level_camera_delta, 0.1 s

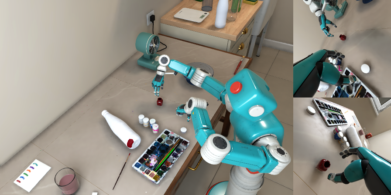R 8 875 969, 0 100 0, -49 0 -87, 46, tips 10 3 82, 16 59 83, 4 59 83, -6 26 43, -14 26 39. L 112 857 768, 0 100 0, 59 0 -81, 45, tips 10 -4 82, 16 -58 83, 4 -58 82, -6 -26 43, -14 -26 39. Camera 966, -5 69 73, 100 7 0

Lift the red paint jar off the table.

R500500500500500500501t500499500i500501500m500500500r500500500l500500500 L500500500500500500503t500503500i499497500m500498500r500501505l501501502
